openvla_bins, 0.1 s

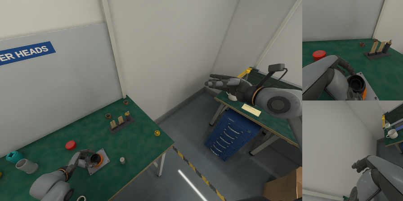R 238 -78 487, -85 -20 49, 53 -30 80, 96, tips 17 -13 122, 29 106 123, 6 107 125, -18 107 121. L -309 312 658, 61 32 72, 52 52 -68, 29, tips 17 -14 124, 26 -73 125, 6 -45 64, -14 -43 57. Base. Head -10 45. Camera 725, 0 -71 -70

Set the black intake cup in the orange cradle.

128 128 128 128 128 128 255 128 128 128 128 128 128 128 128 128 128 128 128 128 129 129 128 124 132 37 128 128 128 128 128 128 128 128 128 128 128 128 128 128 128 128 128
